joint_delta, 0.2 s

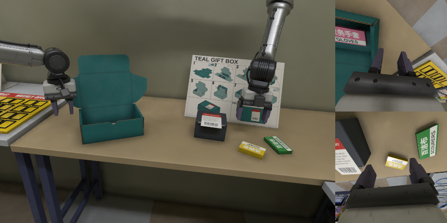R joints 8 82 -120 99 -55 -25 -21, -92 -542 115, -3 3 -100, -23 -97 -2, 83. L joints -39 33 -57 123 -17 -77 80, -33 129 122, 0 0 -100, -25 97 0, 37. Torso joints 605. Base. Camera -771 -123 457, 90 -14 -42, -13 -99 5

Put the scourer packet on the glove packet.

R455496513396279498659500 B500500500
